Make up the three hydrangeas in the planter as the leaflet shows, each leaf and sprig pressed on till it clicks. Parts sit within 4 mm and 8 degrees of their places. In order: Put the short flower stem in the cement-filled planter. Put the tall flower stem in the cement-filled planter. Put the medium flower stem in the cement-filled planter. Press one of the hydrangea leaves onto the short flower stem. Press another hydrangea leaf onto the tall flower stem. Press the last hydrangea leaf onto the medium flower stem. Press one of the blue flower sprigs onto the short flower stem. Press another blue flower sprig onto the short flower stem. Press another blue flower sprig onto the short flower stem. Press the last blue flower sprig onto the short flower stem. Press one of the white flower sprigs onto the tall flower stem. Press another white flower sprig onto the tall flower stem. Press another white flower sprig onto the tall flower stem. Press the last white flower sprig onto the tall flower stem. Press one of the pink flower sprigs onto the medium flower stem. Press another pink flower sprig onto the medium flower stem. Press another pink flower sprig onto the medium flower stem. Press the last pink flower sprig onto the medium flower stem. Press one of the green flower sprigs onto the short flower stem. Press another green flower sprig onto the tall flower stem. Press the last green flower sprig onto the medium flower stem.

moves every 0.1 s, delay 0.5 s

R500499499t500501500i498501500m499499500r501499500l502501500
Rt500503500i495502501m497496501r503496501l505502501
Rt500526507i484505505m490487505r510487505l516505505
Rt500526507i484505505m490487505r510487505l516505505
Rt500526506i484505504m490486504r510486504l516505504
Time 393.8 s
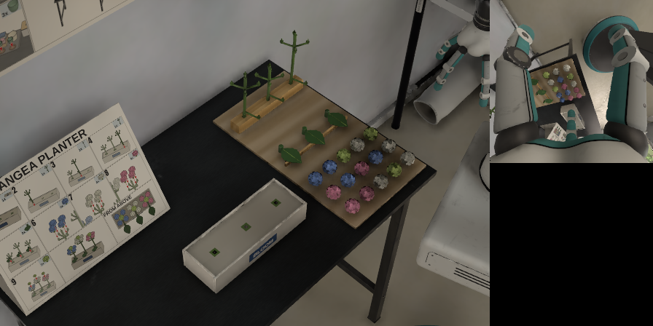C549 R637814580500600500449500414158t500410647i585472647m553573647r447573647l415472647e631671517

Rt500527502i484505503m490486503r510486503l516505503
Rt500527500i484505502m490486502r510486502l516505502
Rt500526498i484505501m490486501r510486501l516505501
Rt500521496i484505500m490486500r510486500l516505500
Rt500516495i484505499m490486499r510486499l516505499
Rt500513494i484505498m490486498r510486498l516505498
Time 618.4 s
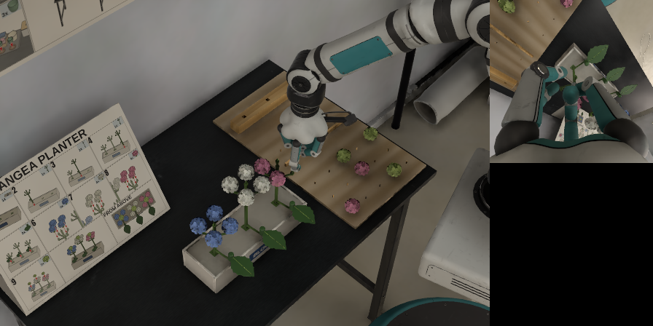C549 R540835535500600500413500451035t500476647i489505624m517524647r513482598l471491646e613707503

R526515501500519500500
R522515501500519500500
R519516501500518499500
R518520501500514499500
R519527501
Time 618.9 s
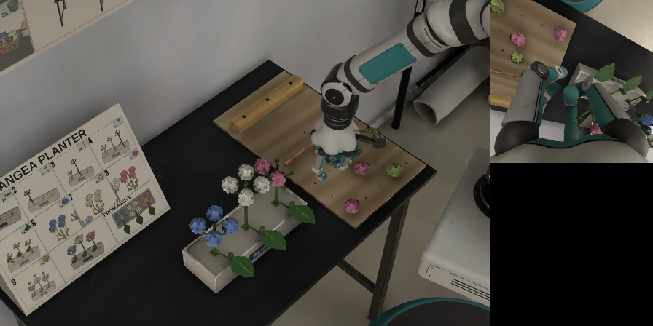C549 R556843535500600500402500482035t500476647i489505624m517524647r513482598l471491646e617706503

R518532501
R514534501
R509533500
R505530500
R503521500
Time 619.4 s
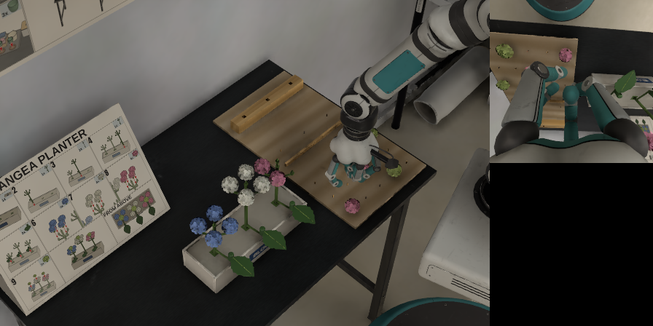C549 R567853535500600499401500512035t500476647i489505624m517524647r513482598l471491646e616706505

R502509500
hold
hold
hold
R501508500
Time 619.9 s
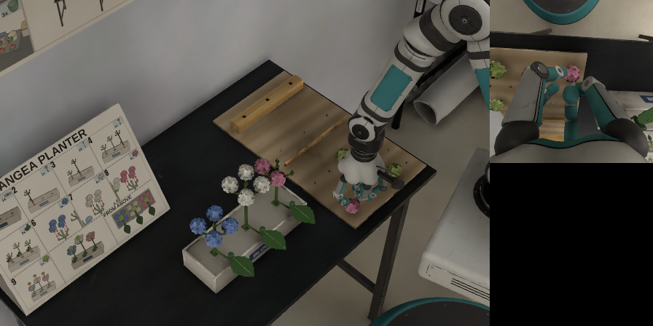C549 R572872535501600499401501512035t500476647i489505624m517524647r513482598l471491646e603714516

R501516500501500501500
R500519500
R500515500
R501509500
hold
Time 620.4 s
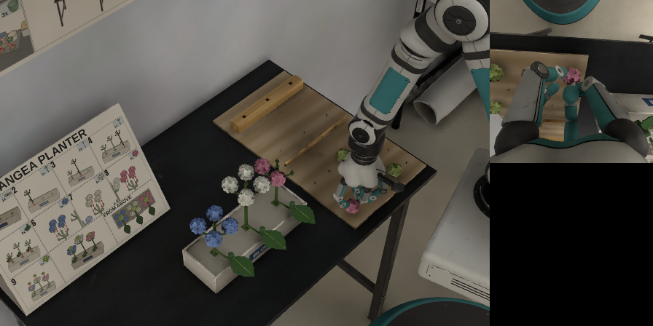C549 R572872535500600500401500512035t500476647i489505624m517524647r513482598l471491646e602714516

hold
hold
Rm498497500l503501501
hold
hold
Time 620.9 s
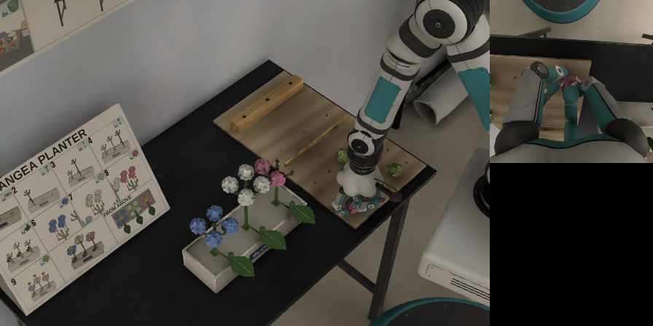C549 R572880535500600500401500512035t500476647i489505624m517524647r513482598l471491646e596719520

Rl504501500
Rm499499499l504501499
Rl505502499
Rl505502498
Rm498498499l506503498
Rm497497498l506504497
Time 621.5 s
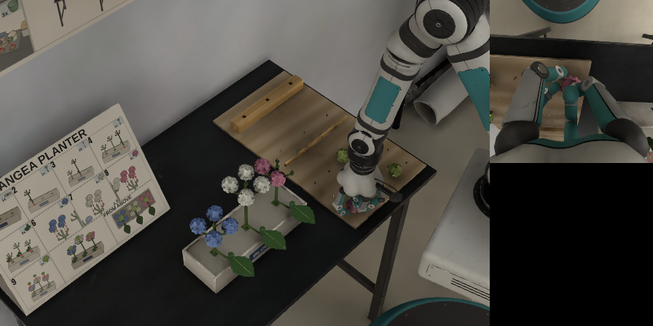C549 R572880535500600500401500512033t500476647i489505624m516522647r513482598l473491648e596719520

Rm496496498
Rm496495498
hold
R501497500
R501488500
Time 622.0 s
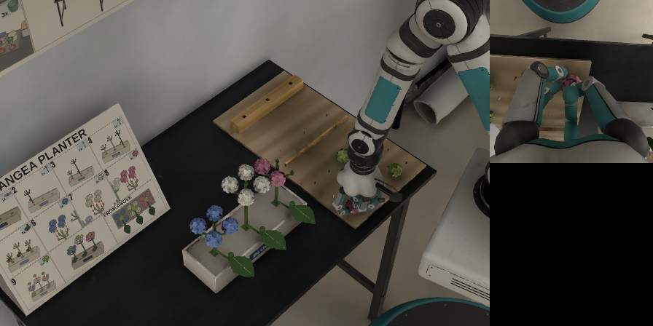C549 R572880535500600500401500512034t500476647i489505624m517523647r513482598l475491647e596719520

R500477500
R497464501
R493456501500501500500
R487458501500505500500
R481464502499509499500
